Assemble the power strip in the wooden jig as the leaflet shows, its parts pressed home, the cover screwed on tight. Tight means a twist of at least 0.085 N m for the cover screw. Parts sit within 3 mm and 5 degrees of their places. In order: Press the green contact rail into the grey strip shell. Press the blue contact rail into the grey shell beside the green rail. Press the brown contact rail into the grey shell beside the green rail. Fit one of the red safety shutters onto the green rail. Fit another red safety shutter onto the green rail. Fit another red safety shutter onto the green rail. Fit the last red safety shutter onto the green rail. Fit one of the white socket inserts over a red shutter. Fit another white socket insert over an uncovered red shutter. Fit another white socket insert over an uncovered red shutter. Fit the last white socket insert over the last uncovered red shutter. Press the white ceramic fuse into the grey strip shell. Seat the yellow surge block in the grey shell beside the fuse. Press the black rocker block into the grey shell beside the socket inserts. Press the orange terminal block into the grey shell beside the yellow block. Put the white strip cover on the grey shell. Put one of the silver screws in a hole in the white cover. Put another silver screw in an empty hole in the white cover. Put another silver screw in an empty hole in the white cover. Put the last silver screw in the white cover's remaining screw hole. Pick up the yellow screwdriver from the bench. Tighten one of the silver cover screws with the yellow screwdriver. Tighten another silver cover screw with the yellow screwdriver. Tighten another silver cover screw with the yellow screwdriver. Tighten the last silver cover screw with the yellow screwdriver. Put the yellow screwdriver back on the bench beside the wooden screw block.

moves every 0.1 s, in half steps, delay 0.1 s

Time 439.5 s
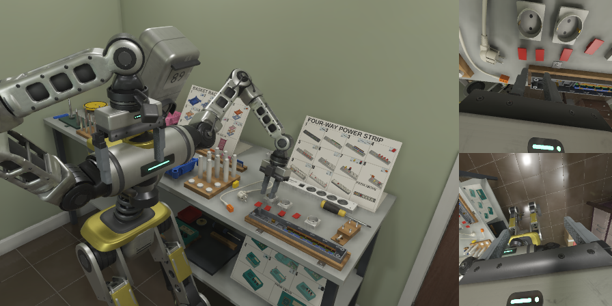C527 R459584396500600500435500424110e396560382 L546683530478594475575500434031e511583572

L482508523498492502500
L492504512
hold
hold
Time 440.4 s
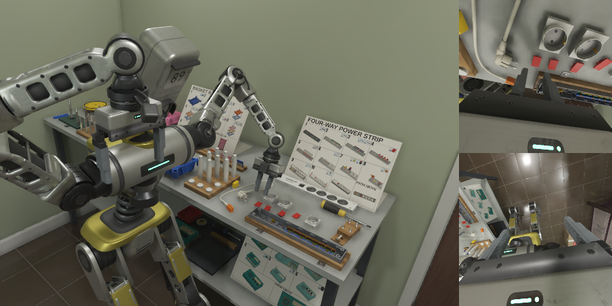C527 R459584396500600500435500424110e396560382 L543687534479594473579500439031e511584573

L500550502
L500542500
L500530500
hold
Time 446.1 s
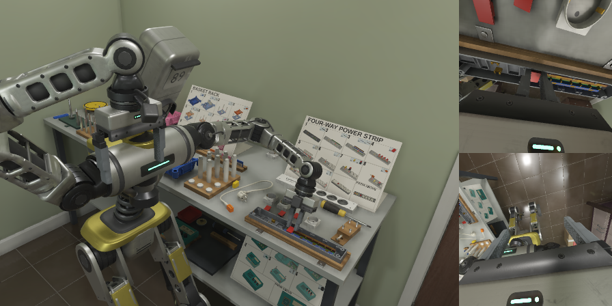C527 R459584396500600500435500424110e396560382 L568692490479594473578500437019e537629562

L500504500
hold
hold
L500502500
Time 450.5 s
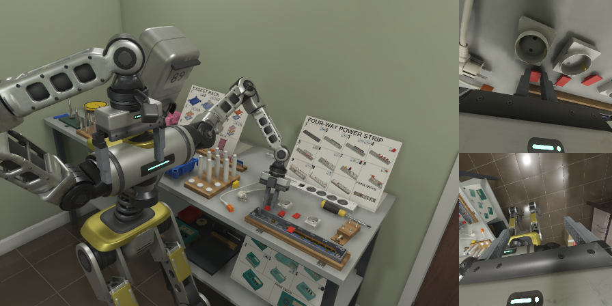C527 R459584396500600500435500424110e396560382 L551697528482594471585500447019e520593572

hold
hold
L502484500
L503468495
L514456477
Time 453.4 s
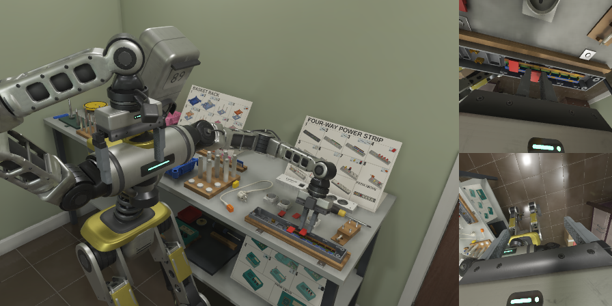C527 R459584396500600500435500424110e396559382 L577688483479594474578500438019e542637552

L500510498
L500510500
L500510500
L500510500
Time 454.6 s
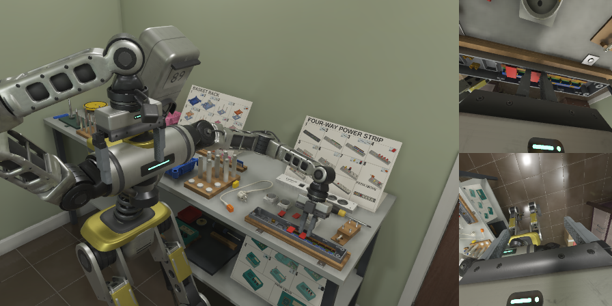C527 R459584396500600500435500424110e396560382 L577692482479594473578499438019e541639552

hold
hold
L500502500
hold
L500504500
hold
hold
L500500500
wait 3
L500500500500500500510
L500500500500500500507
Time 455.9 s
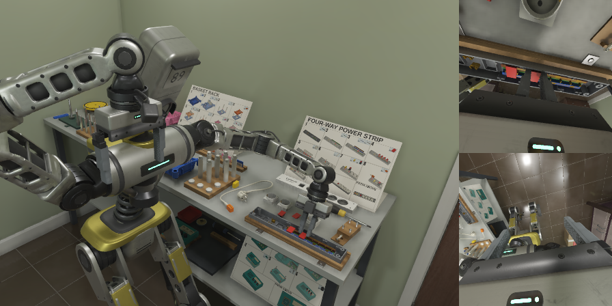C527 R459584396500600500435500424110e396560382 L577692482479594473578500438019e541639552

hold
hold
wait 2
L500488500
L499476504500500500508
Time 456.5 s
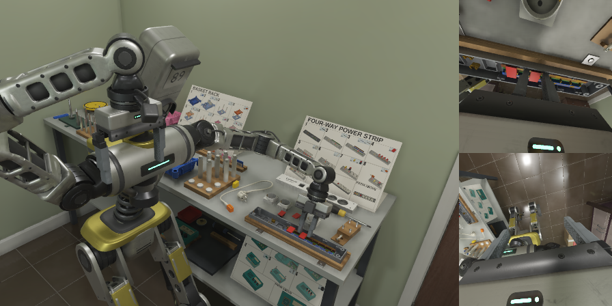C527 R459584396500600500435500424110e396560382 L577692483479594473578500438026e541638552

L495466517
L488464537
L476470563
L470482584
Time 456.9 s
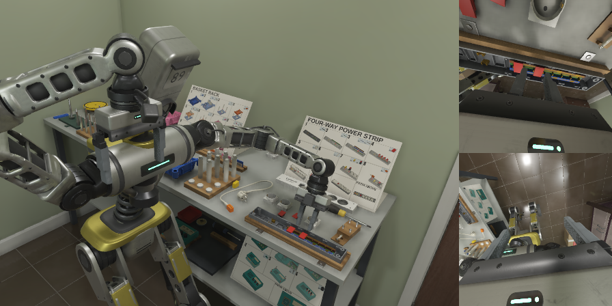C527 R459584396500600500435500424110e396560382 L575685488479594473578499438034e538629560

L467492595
L467500595500502502500
L468506589
L473510578
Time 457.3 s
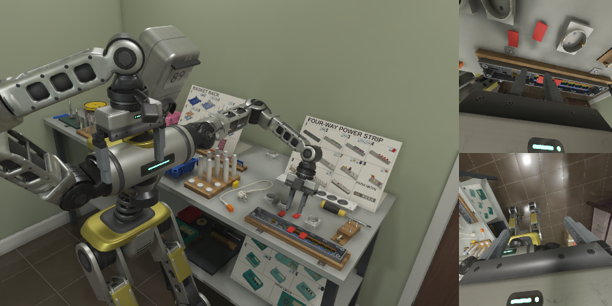C527 R459584396500600500435500424110e396560382 L568683508479594474578500437034e529603568

L479510558
L488508537
L495504519
hold
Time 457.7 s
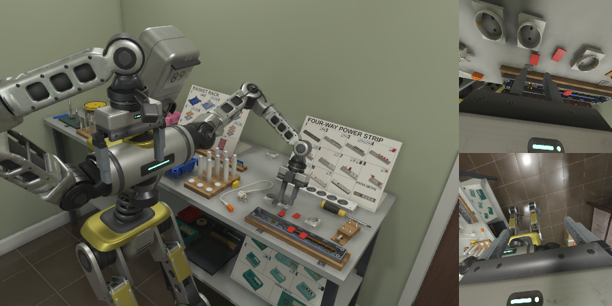C527 R459584396500600500435500424110e396559382 L565685520479594473578500437034e526596569

hold
hold
hold
L500514500
L498528500
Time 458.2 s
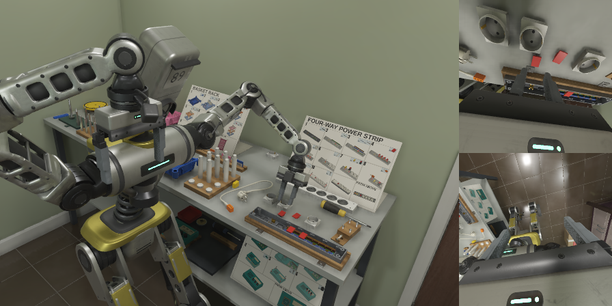C527 R459584396500600500435500424110e396559382 L565686520479594474578500437034e526597569

L498542502498498500500
L500548502
L500540500
L498528500
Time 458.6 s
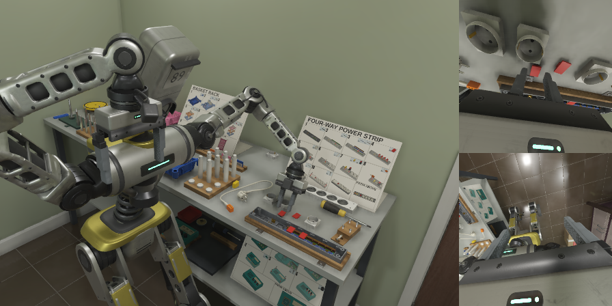C527 R459584396500600500435500424110e396560382 L565695520478594473578500438034e528602569

L500514500
hold
hold
L500500500502500500466
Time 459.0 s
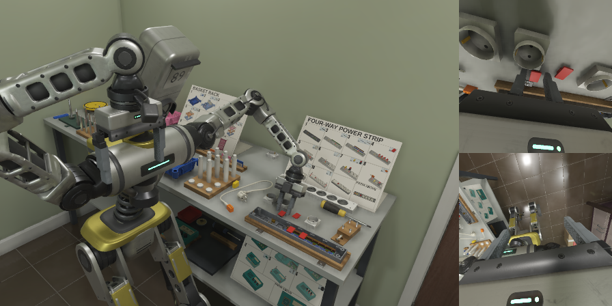C527 R459584396500600500435500424110e396560382 L565697520479594473578500438034e529603569

hold
hold
hold
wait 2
L500484500
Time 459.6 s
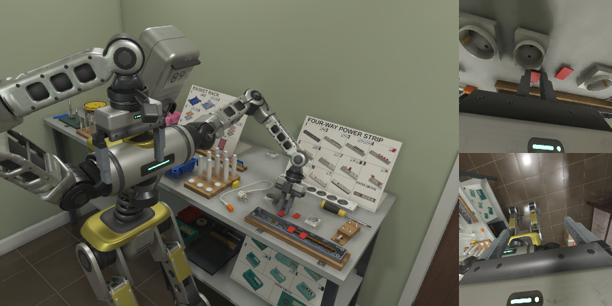C527 R459584396500600500435500424110e396560382 L565697520479594473578500438019e529603569

L500468500
L501456496
L506454487
L520456462
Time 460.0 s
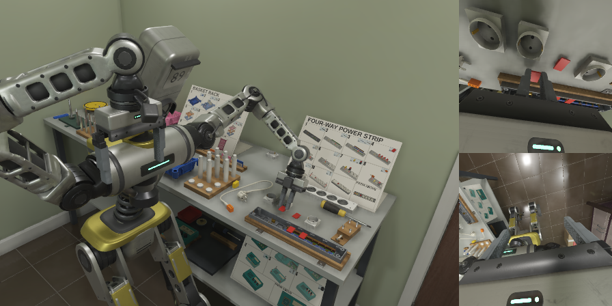C527 R459584396500600500435500424110e396559382 L565689519479594473578500438019e527599569

L535464433
L544478411
L548490403
L552500402e547656443
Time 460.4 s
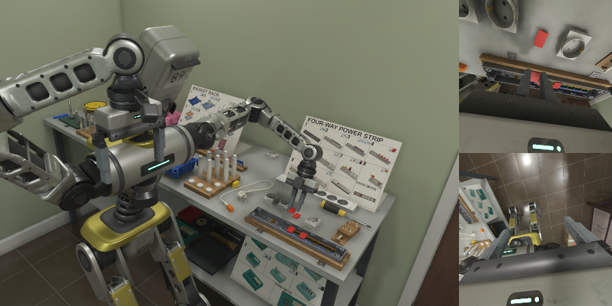C527 R459584396500600500435500424110e396560382 L574683501478594473578500438019e535619565

L552506402500498500500e551626416
L546510403e547588407
L540512412
L530512436
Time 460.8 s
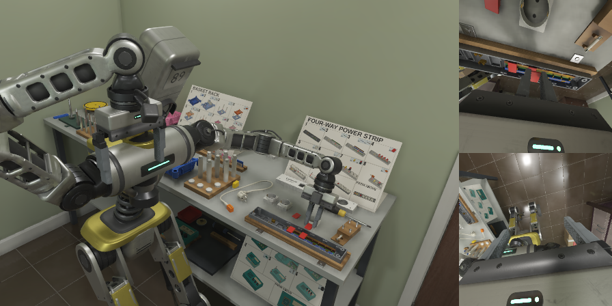C527 R459584396500600500435500424110e396560382 L584685481478594473579501438019e544641546

L519510458
L509506480
hold
hold
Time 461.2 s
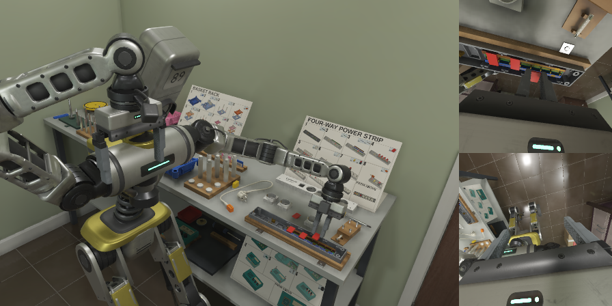C527 R459584396500600500435500424110e396560382 L586686475478594473579501438019e546643540

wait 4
L502502500
L502506500500500498500
L500510500
L500510500
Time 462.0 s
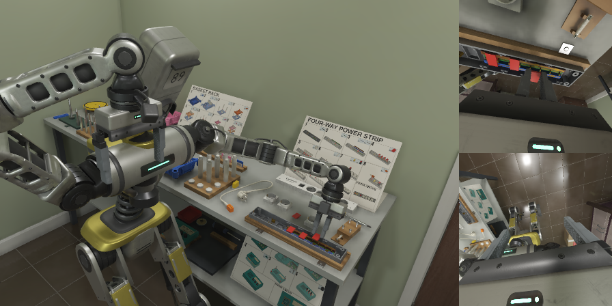C527 R459584396500600500435500424110e396560382 L586687475479594473579500438019e546643540

L500510500
L500512500
L500510500
L500510500
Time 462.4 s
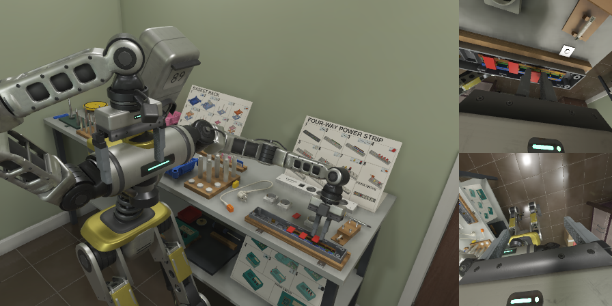C527 R459584396500600500435500424110e396560382 L586689475479594473579500438019e546644540

L500510500
L500510500
L500510500
L500510500
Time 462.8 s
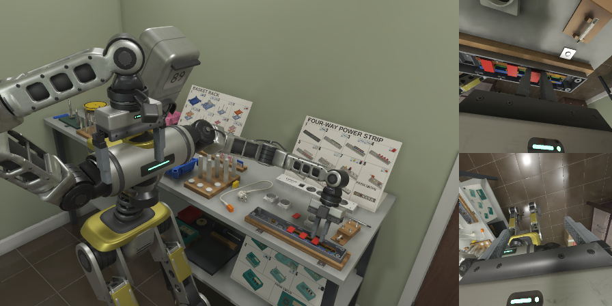C527 R459584396500600500435500424110e396560382 L586692475479594473579500438019e546645540

L500508500
hold
hold
L500500500
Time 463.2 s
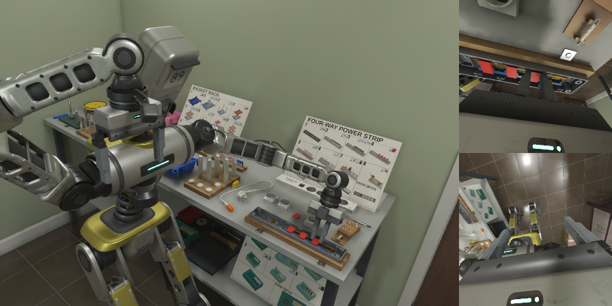C527 R459584396500600500435500424110e396560382 L586692475479594473579500438019e546645540

hold
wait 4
L500502500
hold
L500504500
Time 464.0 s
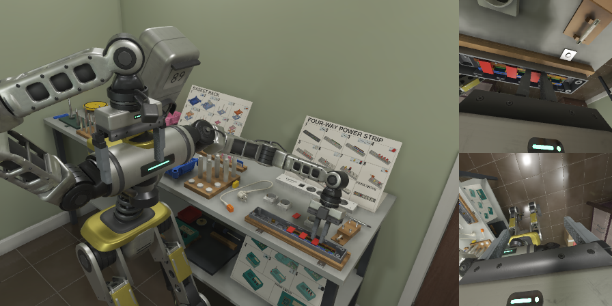C527 R459584396500600500435500424110e396560382 L586692475479594473579500438019e546645540

hold
hold
L500500500
hold
hold
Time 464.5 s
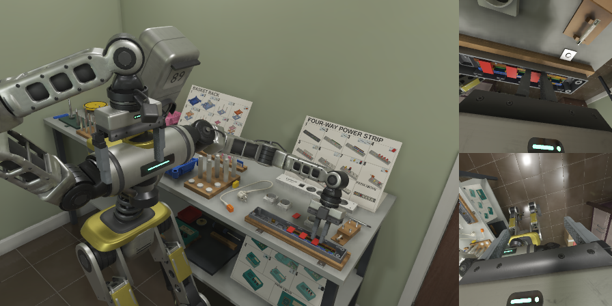C527 R459584396500600500435500424110e396560382 L586692475479594473579500438019e546645540

hold
L500500500500500500510
L500500500500500500507
hold
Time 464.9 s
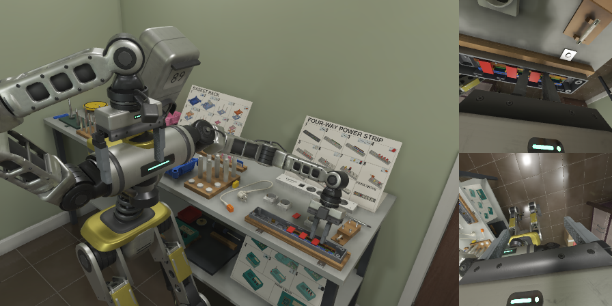C527 R459584396500600500435500424110e396560382 L586692475479594473579500438029e546645540

hold
hold
hold
L500488500
L499474504500500500508
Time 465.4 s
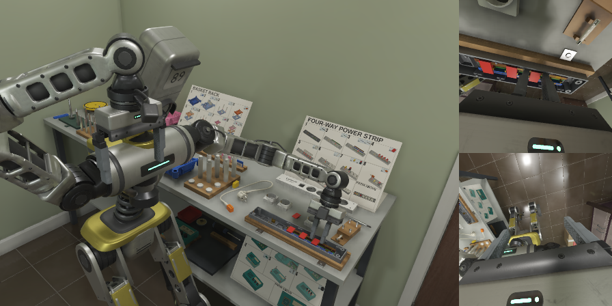C527 R459584396500600500435500424110e396560382 L586691475479594473579500438026e546645540

L495464521500502500500
L491460544500506500500
L486470571500510500500
L481482594500512500500
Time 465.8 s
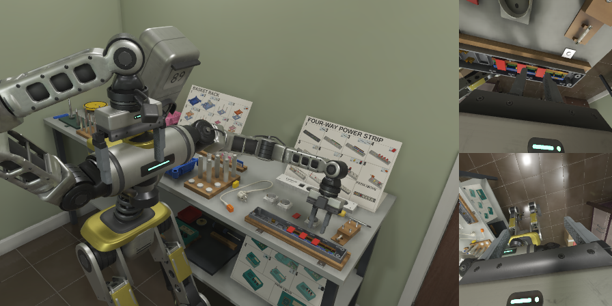C527 R459584396500600500435500424110e396560382 L584684484479594474576499435034e544639548

L479494603500514502500
L479502603500514502500
L482508596500512502500
L484510586500508500500
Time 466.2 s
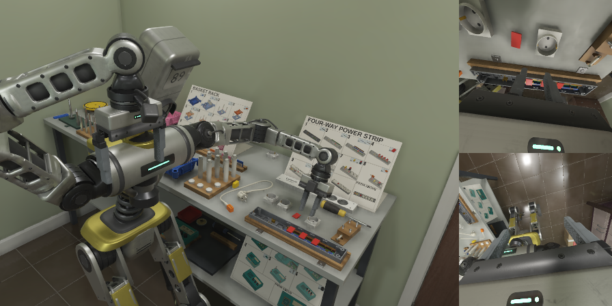C527 R459584396500600500435500424110e396560382 L580684507476594476569500428034e536626563

L489510565500504500500
L491508542
L495504521
hold
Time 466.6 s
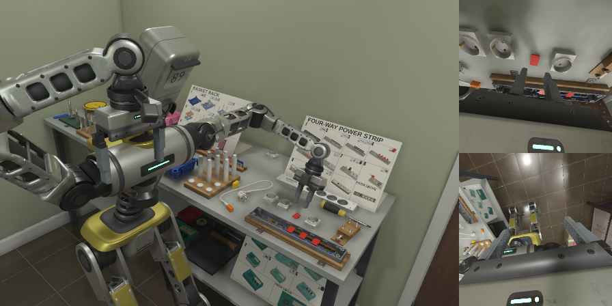C527 R459584396500600500435500424110e396560382 L579685517475594477568500427034e533615566

L500500500500502500500
hold
L502500500500500500500
hold
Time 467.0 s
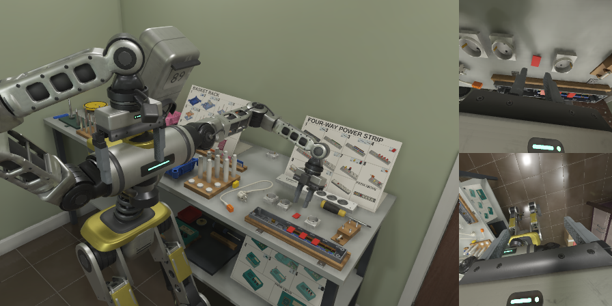C527 R459584396500600500435500424110e396560382 L579685517475594477568500426034e533615566

L500500500
hold
L498502500
L498514500
L498528502
L500542502500498500500
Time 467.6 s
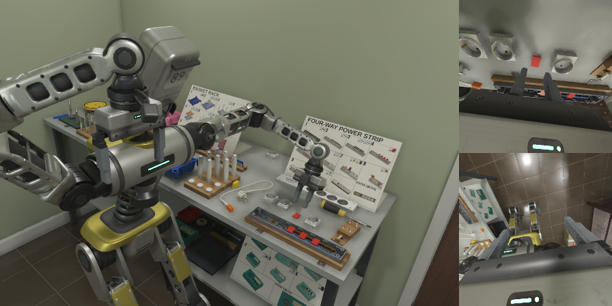C527 R459584396500600500435500424110e396560382 L579687517475594477568500426034e534616566

L498548502
L498540502
L500528502
L500514500500500500500
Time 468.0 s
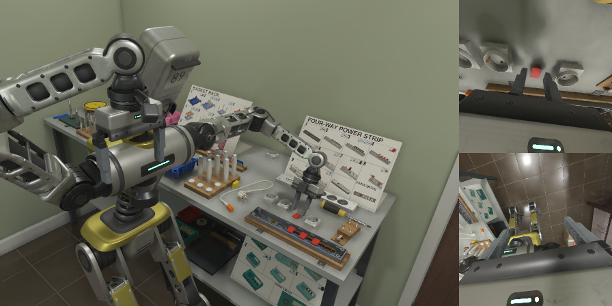C527 R459584396500600500435500424110e396560382 L578696517475594477568500427034e534620566

hold
L500500500
L500500500500500500466
hold
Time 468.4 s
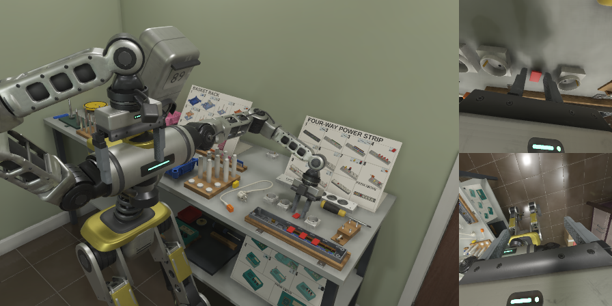C527 R459584396500600500435500424110e396560382 L578697517475594477568500427023e534621565

hold
hold
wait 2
L502482500
L503464495
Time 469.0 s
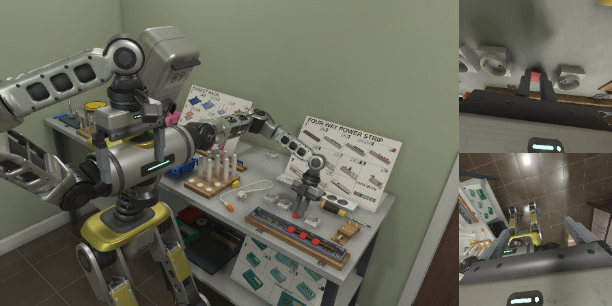C527 R460584396500600500435500424110e396560382 L578696517475594477568500427019e534620566

L509448478500498500500
L515440459500494500500
L523450433500492500500
L530466414500492500500
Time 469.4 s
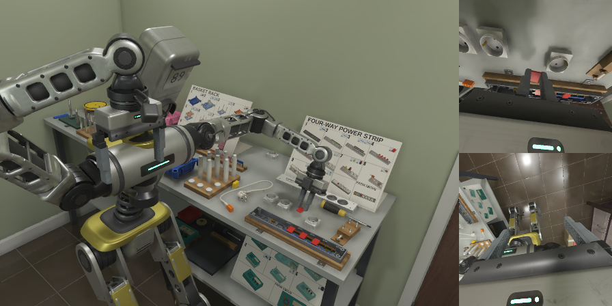C527 R459584396500600500435500424110e396560382 L581684509476594476571500429019e536625563

L535484405500490500500
L536496401500490500500e543562418
L536506401500492500500e542544412
L536510403500492498500
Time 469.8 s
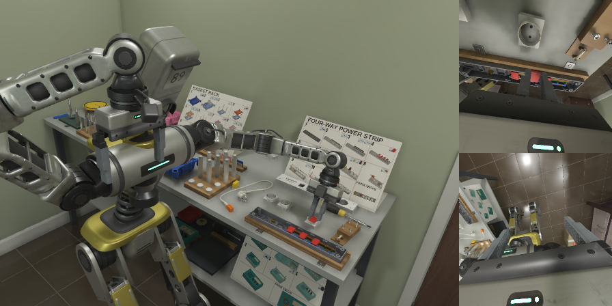C527 R459584396500600500435500424110e396560382 L589683487477594474575501434019e545640545

L533514409500492498500
L527516420
L521514442500496498500
L514510463
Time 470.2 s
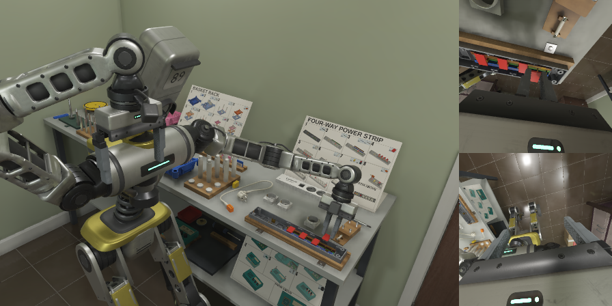C527 R459584396500600500435500424110e396560382 L595686470478594473578500438019e550643529

L508506485
L501502496
L500500500
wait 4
L500502500
L500506500500500502500
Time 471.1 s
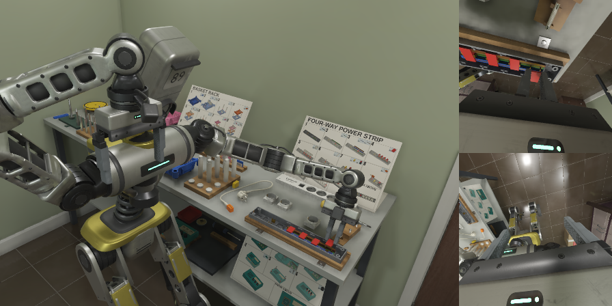C527 R459584396500600500435500424110e396560382 L595686468479594473579500438019e550644526

L498510500
L498510500
L500510500
L500510500
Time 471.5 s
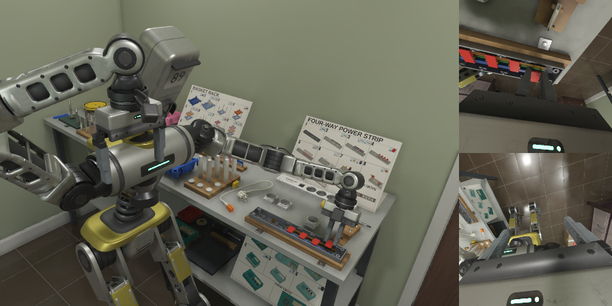C527 R459584396500600500435500424110e396560382 L595688468478594473578500438019e550644526

L500510500
L500510500
L500510500
L500512500
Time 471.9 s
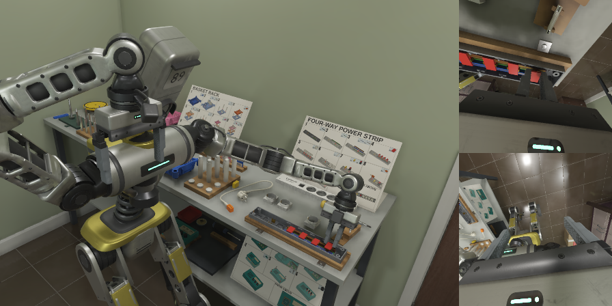C527 R459584396500600500435500424110e396560382 L595690468478594473579500438019e550645526

L500512500
L500512500
L500508500
hold
